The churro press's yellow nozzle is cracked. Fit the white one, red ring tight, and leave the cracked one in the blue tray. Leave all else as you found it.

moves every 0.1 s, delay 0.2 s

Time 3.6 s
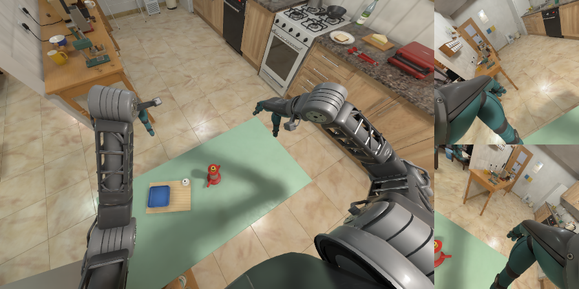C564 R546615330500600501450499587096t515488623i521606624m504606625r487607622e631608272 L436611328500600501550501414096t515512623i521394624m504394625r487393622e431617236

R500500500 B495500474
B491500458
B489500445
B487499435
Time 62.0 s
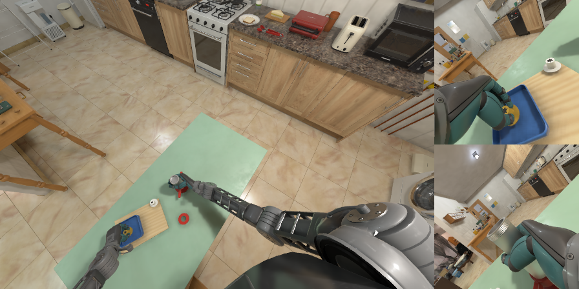C564 R439704291407520468468500595000t516541621i521559622m505549622r488557619e553645243 L387721232500600500557500418014t516469623i524444625m506437624r490457556e398605151

hold
hold
Lt501494499i499504499m500503499
L499499500t500498500i500501500m500501500
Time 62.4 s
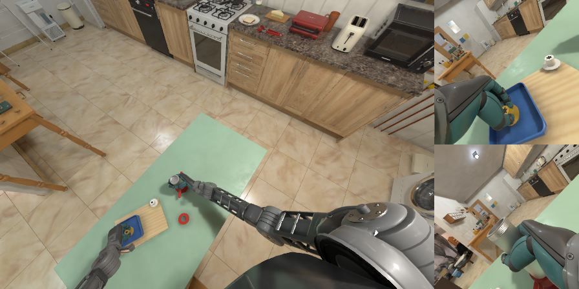C564 R439704291407520468468500595000t516541621i521559622m505549622r488556619e553645243 L387723232500600500557500418014t516469623i524444625m506437624r490457556e399607152

L499498500t500501500i500499500m500499500
L500495500t500503500i500497500m500497500
L500485500t500505500i500495500m500495500
L501474502500501500500t500512500i500481500m500487500r500502504
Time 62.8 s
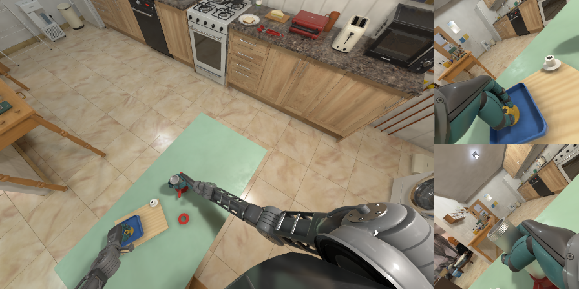C564 R439704291407520468468500595000t516541621i521559622m505549622r488556619e553645243 L387722232500600500557500418016t516471624i524443625m507436625r490457556e398606152

L504471506500506500500t500509500i500484500m500491501r500503506
L508476511500511500500r500503507
L512487517500515500500i499497500r500501506
Ri500491497m500496499r500496498 L513496519500517500500r500500504
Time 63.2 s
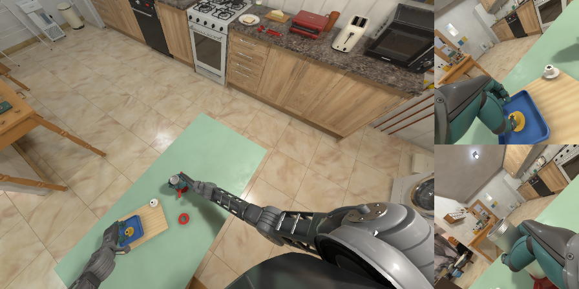C564 R439704291407520468468500595000t516541621i521559622m505549622r488556619e553645243 L388712234500600500552500415040t516481624i524426625m507425625r490459560e396600150

L514500520500518499500t499501501
L514501520500519499500r500500501e493499518
L514501521500519500500
L514501521500519500500
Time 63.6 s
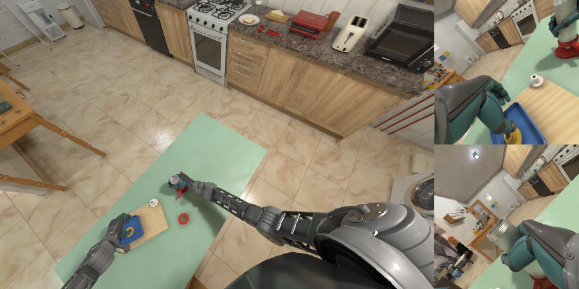C564 R439704291407520468468500595000t516541621i521559621m505550623r488556618e553645243 L394710241500600500530500404042t515482624i523425626m507425625r490460565e394598153

L516501521500519500500
L515501521500519500500
L515501521500518500500
L514501522500518500500
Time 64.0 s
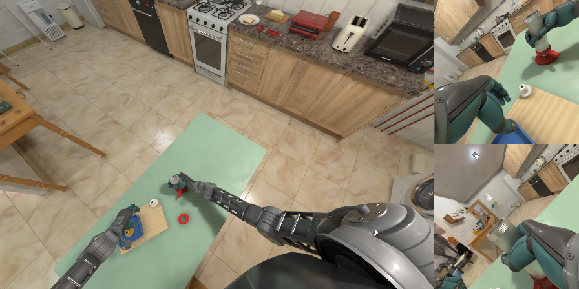C564 R439703291407520468468500595000t516541621i521558621m505550623r488556618e554645243 L400711250500600500502500400043t515482625i523425626m507425625r490460566e391598162

L515501522500519500500
Rt502521491i500493498m500495497r501497499 L515500522500519500500
L514500520499518500500
L513501519499517500500
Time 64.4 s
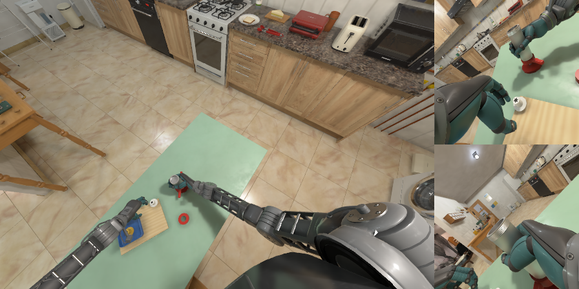C564 R439703291407520468468500595000t516541621i521558621m505550623r488556618e554645243 L406711259500600501475501403043t515482625i523425626m507425625r490460566e388593179

L511501515500514500500
L508501510500510500500
L504500505499506500500
hold
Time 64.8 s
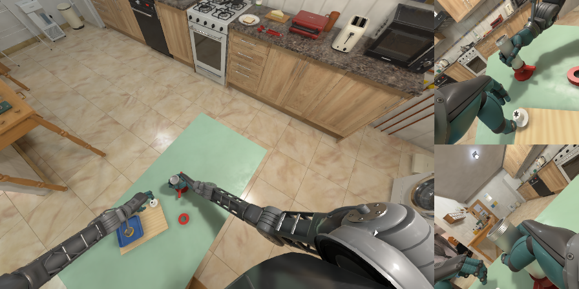C564 R439703291407520468468500595000t516541621i522558621m505549622r488556618e554645243 L411712266500600501454500411043t515482625i523425626m507425625r490460566e388588197

hold
hold
hold
hold
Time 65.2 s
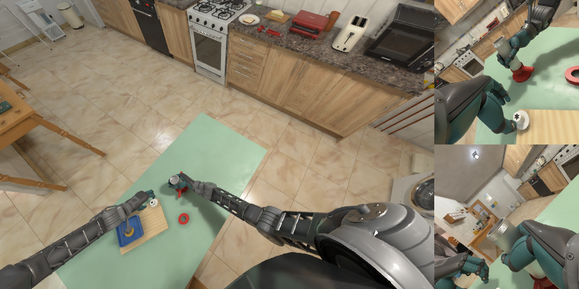C564 R439703291407520468468500595000t516541621i522558621m505549622r488556618e554645243 L412711266500600500450500413043t515482625i523425626m507425625r490460566e389586202

L500511499t500496499i500502499m500502499
L500521498t501491498i500504499m500504499r500500499
L501524498t501496499i500501500m500501500r500500501
L500520500t501493499i500503500m500503500r500500499
L499518500t500504501i500499501m500499501r500500501
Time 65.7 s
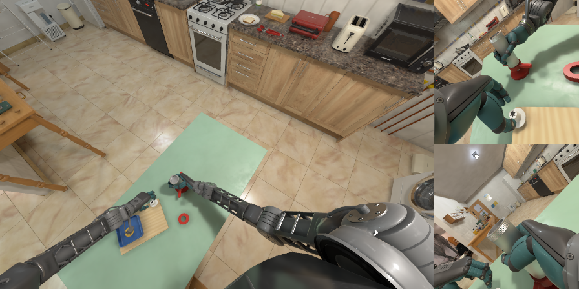C564 R439703291407520468468500595000t516541621i522558621m505549622r488556618e554645243 L412717266500600499450500413034t515477624i523428625m507427625r490460565e391590202

L500516500
L500510500
hold
hold
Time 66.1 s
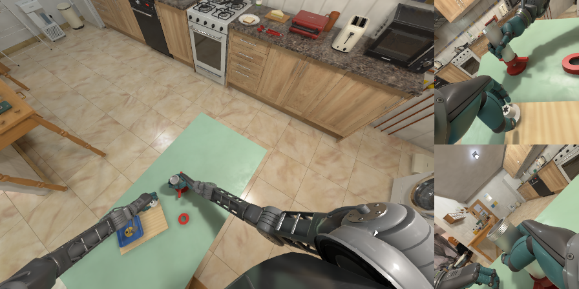C564 R439703291407520468468500595000t516541621i522558621m505549622r488556618e554645243 L412724266500600499450500413037t515479624i523427626m507427626r490460566e394597204

L500500500
Lt500495500i500506500m500506500
hold
Lt500495500i500507500m500506500
Lt500496500i500507500m500506500
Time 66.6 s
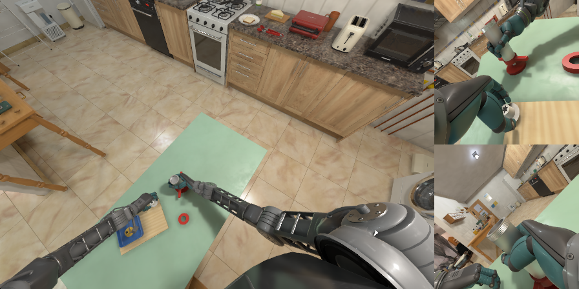C564 R439703291407520468468500595000t516541621i522558621m505549622r488556618e554645243 L412725266500600500450500413033t515477624i524430626m507429626r490460566e394598204

Lt500496500i500507500m500506500
Lt500496500i500507500m500506500
Ri499494499m500496499 Lt500496500i500507500m500506500
Lt499500500i500507500m500501500
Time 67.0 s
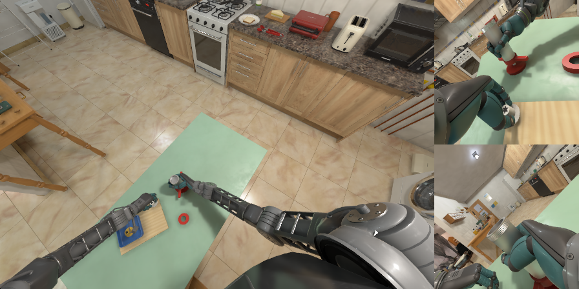C564 R439703291407520468468500595000t516541621i522558621m505549622r488556618e554645243 L412725266500600500450500413020t516472624i524438626m507437626r490460566e394598204

Lt500493498i499504498m500503498r500500499
Rt502521491i500492498r500497499 Lt501486496i499505497m499505497r500500497
Lt502485496
Lr500500497
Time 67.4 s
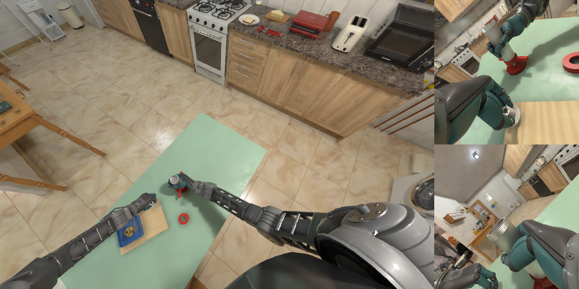C564 R439703291407520468468500595000t516541621i521559622m505550623r488556618e554645243 L412725266500600500450500413017t515472625i524442626m507439625r490460566e394598204

Li499507498m500507498r500500497
Lr500500497
Lr500500497
L500498500
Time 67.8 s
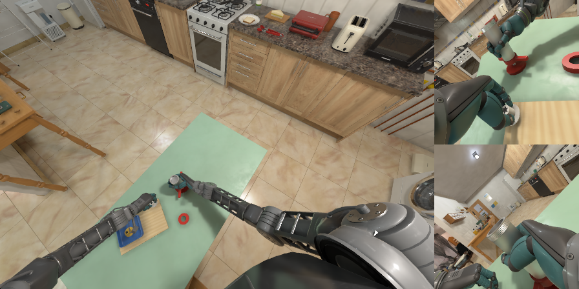C564 R439703291407520468468500595000t516541621i522559622m505550623r488556618e554645243 L412725266500600500450500413015t516471624i524442626m506439626r490460562e394598204

L500486500r500499497
L500473500
L501459502
L505452503t501486497m500507497r500499498
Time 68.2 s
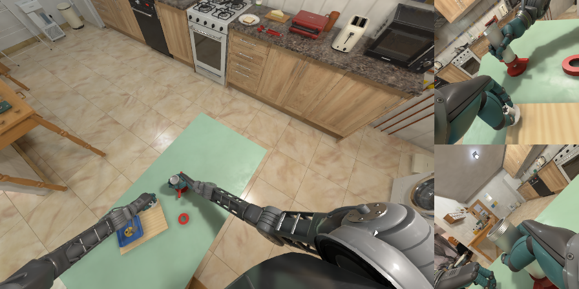C564 R439703291407520468468500595000t516541621i522559622m505550623r488556618e553645243 L412721266500600500450500413015t516471624i524442626m506439626r490459558e393596203

L508448506t501486496
L509451506t501484495i498508497m500508496r500499499
L507465504500499499500t501482495i498509497m499509496r500499500
L504481502
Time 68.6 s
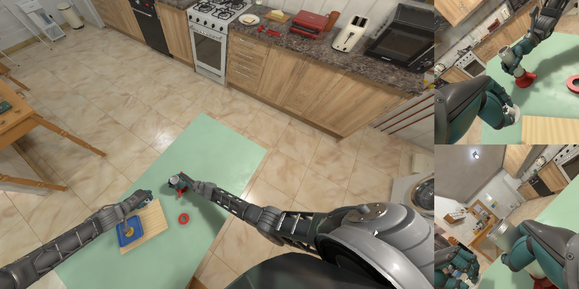C564 R439703291407520468468500595000t516541621i522559622m505550623r488556618e554645243 L414701268500600500451500413015t516471624i525442626m507439626r490458556e387580200

L503489501
L503489503
L502489502e500493498
L503490502e499494495
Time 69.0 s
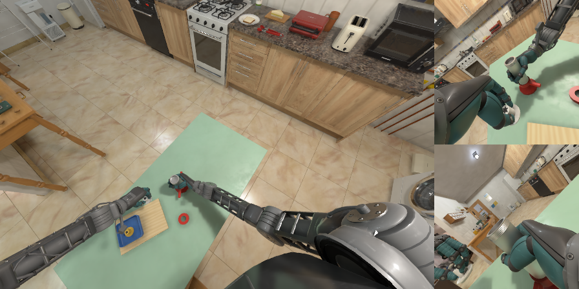C564 R439703291407520468468500595000t516541621i522559622m505549623r488556618e554645243 L416692269500600500451500413014t516470624i525442626m506439626r490457556e386571200

Re502501500 L502489502e499495496
Re502500500 L502489502e499494496
Re500498500 L502489501e499494496
Rm500494497r500498499 L503489502e499492499
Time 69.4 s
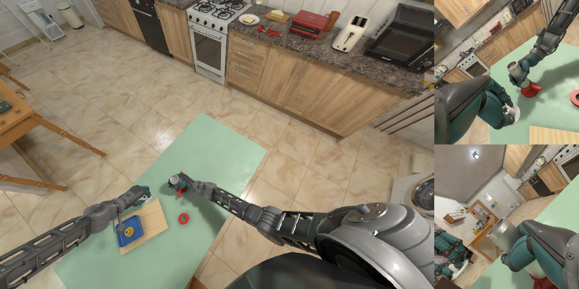C564 R439703291407520468468500595000t516541621i522559622m505550623r488556618e554645243 L417687269500600500451500413014t516470625i525442626m506439626r490457556e386568198

L505489504e500491503
L507489505e501491505
L507489505e501492503
Rm500496498r500498500 L507489504e501493501
